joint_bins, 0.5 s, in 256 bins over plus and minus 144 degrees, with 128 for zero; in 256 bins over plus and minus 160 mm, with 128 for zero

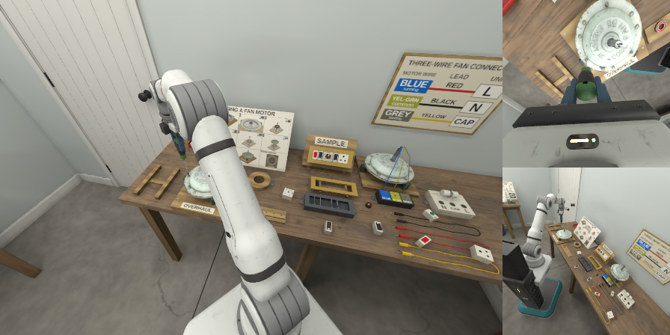R joints 3 37 71 0 71 76, 695 -29 226, 0 0 -100, -98 -19 0, 31. Torso joints 466. Base. Head -35 43. Camera -8 103 706, 60 -42 -68, -57 -82 0

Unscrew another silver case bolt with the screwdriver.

128 129 128 128 127 151 50 128 128 128 128 128 128
